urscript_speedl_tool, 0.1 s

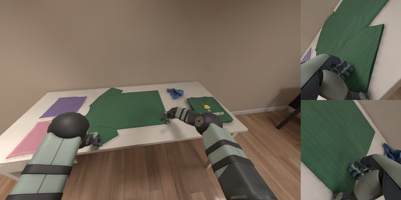R 127 657 590, -1 100 1, -15 -1 99, 47, tips 13 9 105, 18 69 105, 3 69 105, -10 70 102. L -346 657 394, -1 100 0, 15 0 -99, 48, tips 13 -9 105, 18 -70 105, 4 -69 105, -10 -70 102. Base. Head -9 37. Camera 1470, 0 61 79, 100 0 0

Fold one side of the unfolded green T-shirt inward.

speedl(in_tool([0.000, 0.000, 0.000, 0.00, 0.00, 0.00]), a=5) # right
rq_move(118) # right
set_thumb([-0.001, 0.033, 0.000]) # right
set_index([0.000, -0.029, 0.005]) # right
set_middle([0.000, -0.024, 0.002]) # right
set_ring([0.000, -0.024, 0.000]) # right
speedl(in_tool([0.000, 0.000, 0.000, 0.00, 0.00, 0.00]), a=5) # left
rq_move(116) # left
set_thumb([0.005, -0.025, 0.004]) # left
set_index([0.000, 0.036, 0.005]) # left
set_middle([0.005, 0.036, -0.001]) # left
set_ring([0.000, 0.024, 0.000]) # left
set_base([0.000, 0.000, 0.00])
set_head([0.00, 0.00])
